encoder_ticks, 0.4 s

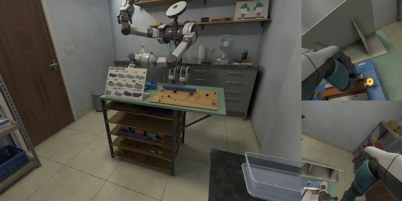R joints 113 47 -57 104 -104 106 -131, 650 -221 1494, 0 0 -100, 100 0 0, 119, tips 21 -14 152, 30 130 154, 6 130 155. L joints 68 1 -73 80 16 -107 98, 701 -176 918, 0 1 -100, -82 -57 -1, 15, tips 21 -38 153, 34 -71 154, 9 -75 154. Torso joints 544. Base. Camera 1834 1043 1395, -70 -58 -41, -63 78 -4
3336,2587,1400,3231,861,3257,562,119,21,-14,152,30,130,154,6,130,155,2827,2055,1220,2961,2229,834,3157,15,21,-38,153,34,-71,154,9,-75,154,544,0,0,2048

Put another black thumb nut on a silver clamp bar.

3336,2587,1400,3231,861,3257,562,119,21,-14,152,30,130,154,6,130,155,2826,2055,1219,2959,2228,837,3158,0,22,-45,151,33,-68,153,9,-70,152,544,0,0,2048
